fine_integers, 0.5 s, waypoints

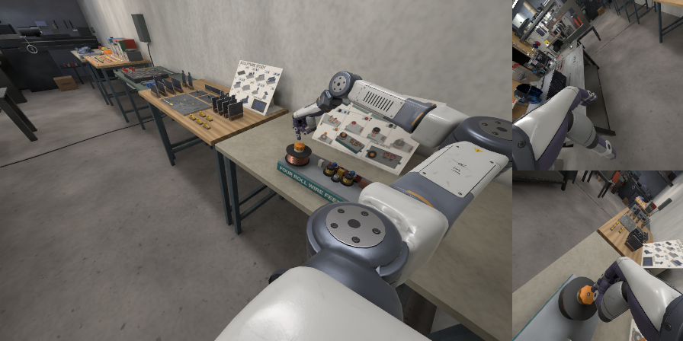R 322 -666 160, 0 1 -100, 100 -3 0, 0, tips 21 44 80, 18 48 125, 6 43 74, -10 40 66, -22 38 60. L 515 366 574, 0 0 -100, -100 0 0, 96, tips 15 12 123, 21 -106 124, 4 -106 125, -13 -107 122, -28 -104 102. Base. Head -55 40. Camera 99 -69 505, 45 -63 -64, -81 -58 0
32215,-66629,16016,-22476,-21895,-73,0,2134,4419,8029,1760,4771,12453,616,4329,7449,-992,4015,6606,-2224,3838,5964,51484,36646,57394,22216,-22205,2,9600,1504,1200,12308,2109,-10565,12424,400,-10619,12530,-1254,-10691,12154,-2814,-10437,10222,0,0,0,-9512,6914

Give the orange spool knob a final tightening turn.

32007,-66732,15885,-22504,-21873,-52,0,2185,4461,8084,1748,4708,12493,615,4330,7440,-993,4006,6667,-2223,3839,5956,51493,36638,57392,22216,-22201,2,9600,1504,1200,12308,2109,-10565,12424,400,-10619,12530,-1254,-10691,12154,-2814,-10437,10222,1,15,7,-9502,6905
